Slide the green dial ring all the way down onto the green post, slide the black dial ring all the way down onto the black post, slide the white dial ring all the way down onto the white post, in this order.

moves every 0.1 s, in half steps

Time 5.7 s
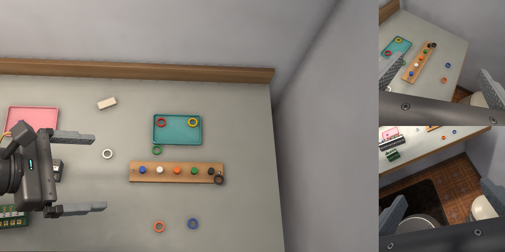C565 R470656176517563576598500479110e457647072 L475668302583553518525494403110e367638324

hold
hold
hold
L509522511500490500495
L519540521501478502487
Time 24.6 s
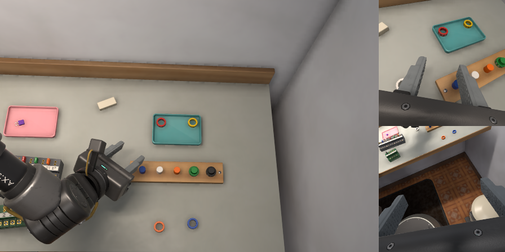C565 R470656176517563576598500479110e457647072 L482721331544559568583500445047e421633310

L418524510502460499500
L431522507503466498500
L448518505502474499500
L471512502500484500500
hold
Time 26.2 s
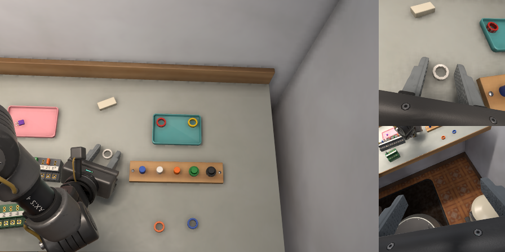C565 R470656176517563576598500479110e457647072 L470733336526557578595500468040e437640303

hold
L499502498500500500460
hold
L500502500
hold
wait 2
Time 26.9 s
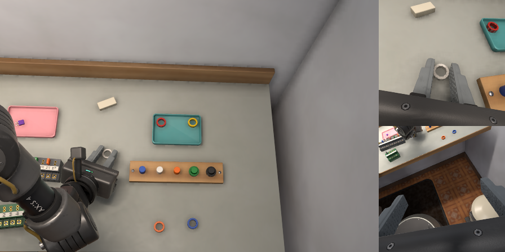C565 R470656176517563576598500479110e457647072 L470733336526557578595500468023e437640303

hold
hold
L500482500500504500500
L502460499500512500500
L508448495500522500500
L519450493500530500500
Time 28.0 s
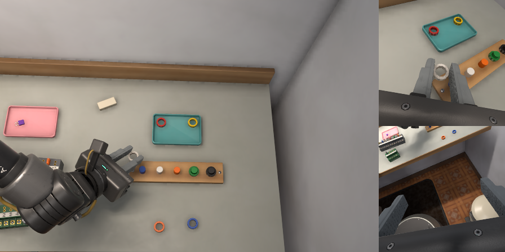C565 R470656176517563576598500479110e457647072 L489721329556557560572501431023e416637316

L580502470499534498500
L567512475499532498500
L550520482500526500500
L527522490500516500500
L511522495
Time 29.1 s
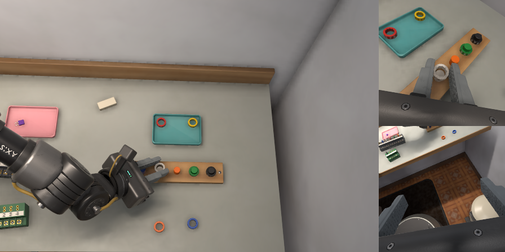C565 R470656176517563576598500479110e457647072 L502726325568557546556501417023e414647322

L500510500
L500510500
L500508500
L500508500
L500510500
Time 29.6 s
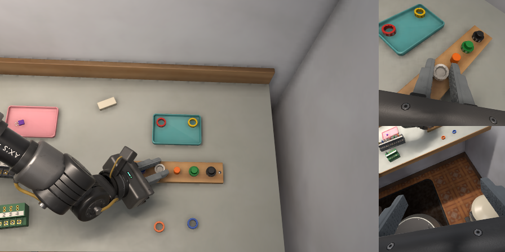C565 R470656176517563576598500479110e457647072 L502728325568557546556500417023e414648322

L500510500
L500510500
L499512498
L499512498
L500510500
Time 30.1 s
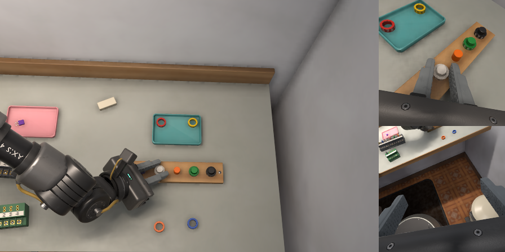C565 R470656176517563576598500479110e457647072 L502730324568557546556501417023e415649323

L500508500
L500506500
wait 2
L500506500498500501510
L500506500500500500508
L500506500500500500500
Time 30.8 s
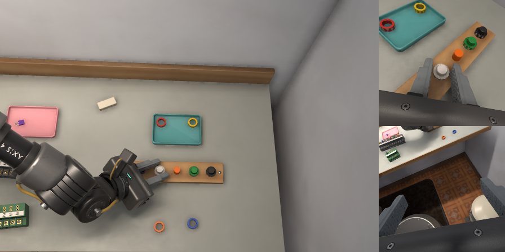C565 R470656176517563576598500479110e457647072 L502730325568557546556500417032e415650323

hold
L500502500
L500486500
L496464498500500500509
L485442488
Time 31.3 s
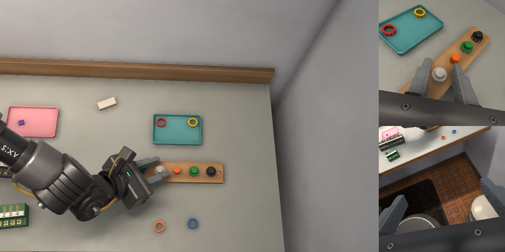C565 R470656176517563576598500479110e457647072 L501725324568557546556500417031e414648323

L471434481500500500523
L461430473
L455432472498500501514
L460444476
L472462482
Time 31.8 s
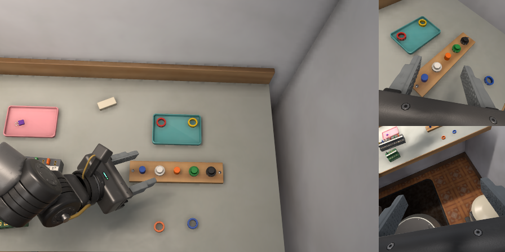C565 R470656176517563576598500479110e457647072 L492708318568557545556499417060e404636320

L485482491
hold
hold
hold
hold
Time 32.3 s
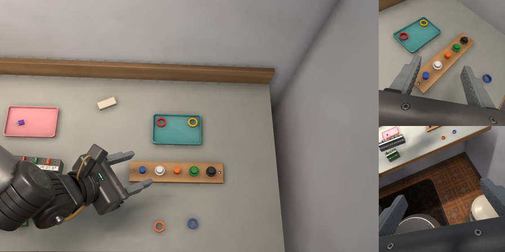C565 R470656176517563576598500479110e457647072 L490707317568558545556499417060e403634319

hold
hold
hold
hold
hold
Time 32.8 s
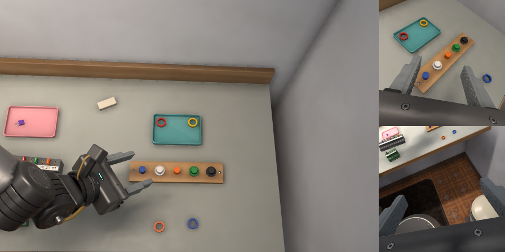C565 R470656176517563576598500479110e457647072 L490707317568558545556499417060e403634319

done
